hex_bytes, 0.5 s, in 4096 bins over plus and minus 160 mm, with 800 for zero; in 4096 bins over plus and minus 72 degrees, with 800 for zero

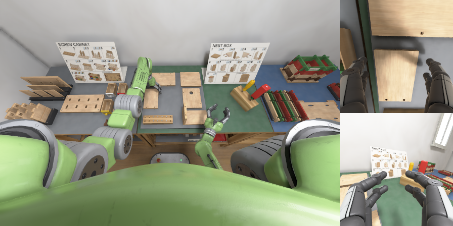R 292 588 297, 50 0 87, 85 -17 -49, 40, tips 18 -28 146, 18 28 146, -18 28 147, -18 -28 147. L -147 734 534, 0 100 0, 100 0 1, 126, tips 19 74 147, 18 -73 147, -18 -74 147, -18 74 147. Base. Head 0 65. Camera 786, 0 91 42, 100 0 0

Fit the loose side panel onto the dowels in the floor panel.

800800800800800800AF28008008008008008008008008008008008007EB7ED8F280080C80044A8016CC83D8009B88438009C384480063E844800800800800800
